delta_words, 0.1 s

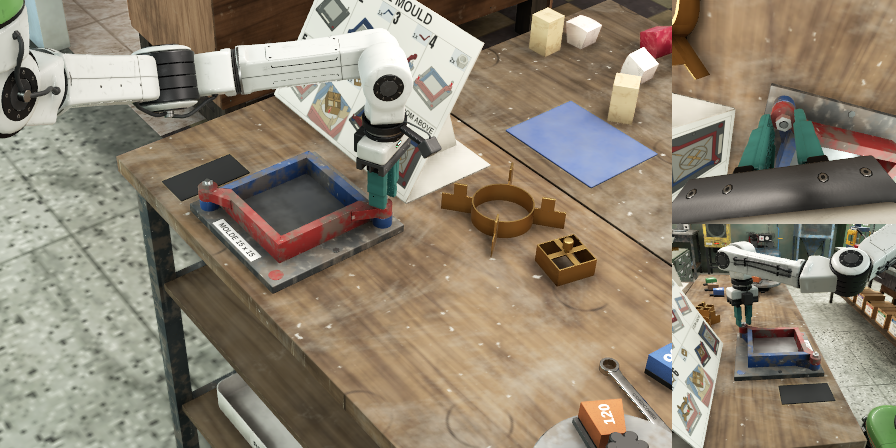R 65 1089 1409, 0 100 0, -49 0 -87, 26. Base. Camera 1164, -1 63 77, 100 1 0

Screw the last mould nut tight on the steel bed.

R right 0 close 26
